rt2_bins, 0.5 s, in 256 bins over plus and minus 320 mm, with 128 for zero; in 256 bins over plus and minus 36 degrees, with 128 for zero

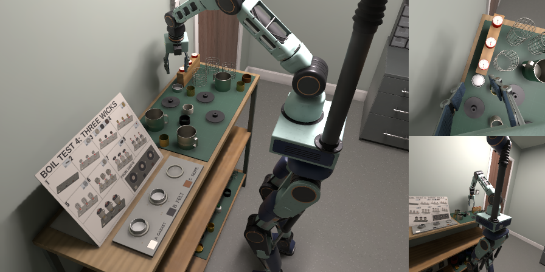R 621 -197 125, 14 -22 -97, -84 -54 0, 68. Base. Camera -32 1083 1004, 28 -69 -67, -93 -38 0

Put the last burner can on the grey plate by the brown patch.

0 129 127 124 128 128 128 129 128 128 128
